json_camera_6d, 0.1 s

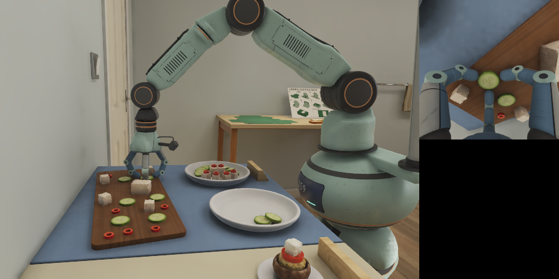R -190 120 869, -4 98 20, -77 10 -63, 42, tips 0 -29 132, 25 15 132, -25 15 132. Base. Camera 309, 3 -98 -20
{"arm": {"position": [-0.190, 0.120, 0.869], "rotation": [0.641, 0.175, -0.747, -0.766, 0.098, -0.635], "gripper": 0.042, "thumb": [0.000, -0.029, 0.132], "index": [0.025, 0.015, 0.132], "middle": [-0.025, 0.015, 0.132]}, "base": [0.000, 0.000, 0.000]}

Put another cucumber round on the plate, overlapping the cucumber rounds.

{"arm": {"position": [-0.189, 0.123, 0.870], "rotation": [0.641, 0.174, -0.747, -0.766, 0.100, -0.635], "gripper": 0.035, "thumb": [0.000, -0.023, 0.132], "index": [0.021, 0.013, 0.132], "middle": [-0.021, 0.013, 0.132]}, "base": [0.000, 0.000, 0.000]}
